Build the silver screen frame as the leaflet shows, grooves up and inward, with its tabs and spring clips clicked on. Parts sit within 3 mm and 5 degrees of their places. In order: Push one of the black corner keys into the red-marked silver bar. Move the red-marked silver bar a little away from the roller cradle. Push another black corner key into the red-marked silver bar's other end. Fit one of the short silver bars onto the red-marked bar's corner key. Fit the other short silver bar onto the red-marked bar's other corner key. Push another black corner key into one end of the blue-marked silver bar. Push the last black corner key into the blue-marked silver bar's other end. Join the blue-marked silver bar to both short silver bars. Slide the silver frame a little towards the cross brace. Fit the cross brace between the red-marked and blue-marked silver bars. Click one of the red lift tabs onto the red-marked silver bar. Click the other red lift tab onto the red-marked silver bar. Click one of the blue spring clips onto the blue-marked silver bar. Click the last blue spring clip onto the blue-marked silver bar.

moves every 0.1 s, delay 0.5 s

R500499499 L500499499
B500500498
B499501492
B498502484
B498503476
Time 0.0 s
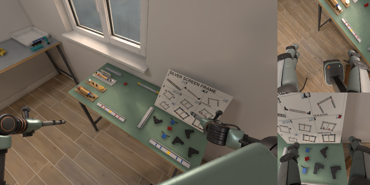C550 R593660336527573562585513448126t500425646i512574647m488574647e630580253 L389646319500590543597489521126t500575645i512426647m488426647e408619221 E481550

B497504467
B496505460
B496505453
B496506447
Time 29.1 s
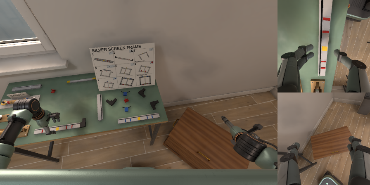C556 R623657302546573550563513423126t500425646i512574647m488574647e631578211 L379684314501600498517498402054t500536646i512465647m488465647e391607239 E500556

L497509500
L498512500501501501500t500495500i500505500m500505500
L499513500t500495500i500505500m500506500
L499512498t500495500i500505500m500506500
L500509499t500495500i500506500m500506500
L500505499t500495500i500506500m500506500
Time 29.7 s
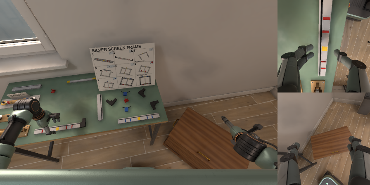C556 R623657302546573550563513423126t500425646i512574647m488574647e631578211 L378685314501600498517498401050t500534646i512467647m488467647e392608240 E500556

Lt500495500i500505500m500506500
Lt500495500i500505500m500506500
Lt500495500i500505500m500506500
Lt500500499i500506500m500501500
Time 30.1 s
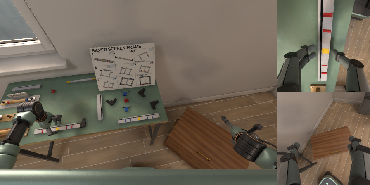C556 R623657302546573550563513423126t500425646i512574647m488574647e631578211 L378690314500600498516498401040t500529646i512472647m488473647e394609241 E500556

Lt500495499i500503499m500504499
Lt500489496i500507497m500508497
Lt500483494i500510496m500512496
Lt500483494i500511496m500512496
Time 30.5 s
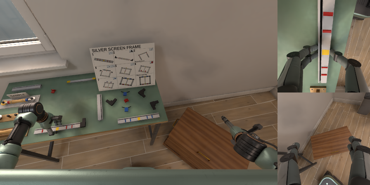C556 R623657302546573550563513423126t500425646i512574647m488574647e631578211 L378691315500600499516499401029t500524646i512477647m488478647e394610241 E500556

Lm500513496
hold
L500495499
L502488498
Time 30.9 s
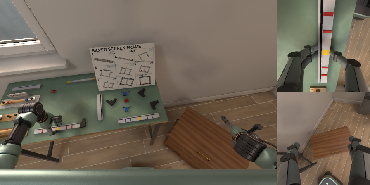C556 R623657302546573550563513423126t500425646i512574647m488574647e631578211 L378691315500600499516499401027t500523646i512479647m488479647e394610241 E500556

L513482496
L527481493501499499500
L536489490
L536500490501499499500
L523512494
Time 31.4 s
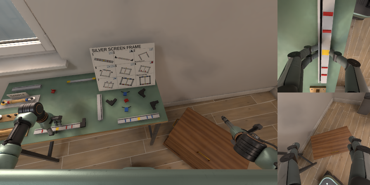C556 R623657302546573550563513423126t500425646i512574647m488574647e631578211 L378691314500600499516499401026t500522645i512479646m488479647e394610241 E500556

L509518497
L501514500
L499508500
L499503499
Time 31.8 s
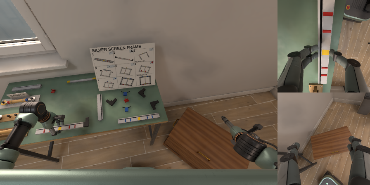C556 R623657302546573550563513423126t500425646i512574647m488574647e631578211 L390685312500600499517499401026t500522645i512479646m488479647e396611234 E500556

hold
hold
hold
hold
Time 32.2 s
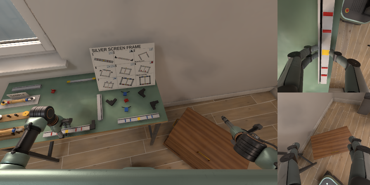C556 R623657302546573550563513423126t500425646i512574647m488574647e631578211 L394691311501600500517500402026t500522645i512479646m488479647e399613234 E500556

Lt500492497i500506498m500506498
Lt500499500i500501500m500500501
L500499499t500502500i500498500m500498500
L499498499t500503500i500497500m500497500
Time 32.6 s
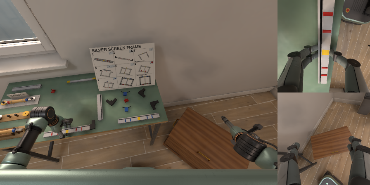C556 R623657302546573550563513423126t500425646i512574647m488574647e631578211 L393692311501600500517500402026t500522645i512479646m488479647e400614234 E500556

L499494500t500503500i500496500m500496500
L501488501501498500500t500506500i500494500m500493500
L507484505506491500500t500505500
L513482510512484500500
L518486513516479500500i500498500
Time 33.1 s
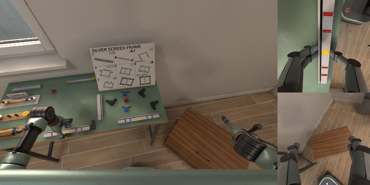C556 R623657302546573550563513423126t500425646i512574647m488574647e631578212 L393691311501600500517500402030t500524646i512478647m488478647e399614234 E500556

L520490515518476499500
L522492517518474496500
L523493519517473495500
L523494520515473493500
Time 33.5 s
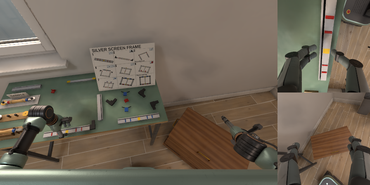C556 R623657302546573550563513423126t500425646i512574647m488574647e631578211 L395686312500600506526506404041t500530646i512472647m488472647e397612230 E500556

L524495520514473491500
L523495520512474489500
L524496521510473488500
L524497522507473487500
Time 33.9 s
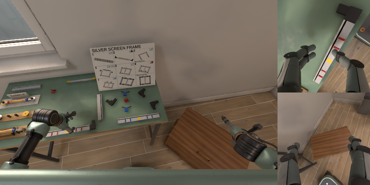C556 R623657302546573550563513423126t500425646i512574647m488574647e631578212 L403682319497596528554525420043t500530646i512471647m488471647e400613225 E500556

L525498521504473485500
L525498522502473485500
L525498523500473485500
L524499523497473485500
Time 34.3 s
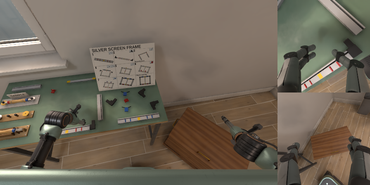C556 R623657302546573550563513423126t500425646i512574647m488574647e631578212 L414680330494588546587528459043t500530646i512471647m488471647e416621225 E500556

L524500522494473485500
L522501521492474486500
L522501521490474487500
L522502521488473488500
